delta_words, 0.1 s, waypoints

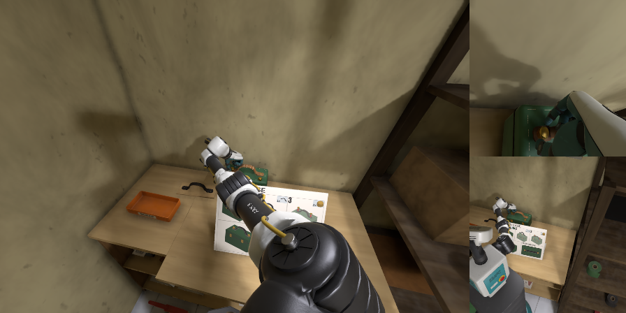R -12 623 729, 0 100 0, 71 0 71, 14, tips 15 27 124, 15 68 126, 7 44 74, -10 40 66, -22 39 60. Base. Head -54 37. Camera 1568, 0 60 80, 100 0 0

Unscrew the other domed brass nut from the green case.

R near 1 tipaway 0 close 1t500500500i500499500m500500499r500500500l501500499 B500500500 E502500
